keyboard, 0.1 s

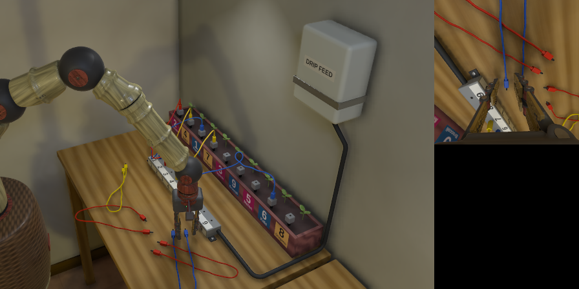R -65 1102 1132, -3 99 14, -99 -1 -17, 36. Base. Camera 1141, 2 56 83, 100 -3 0

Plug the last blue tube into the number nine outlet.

> f5 x11
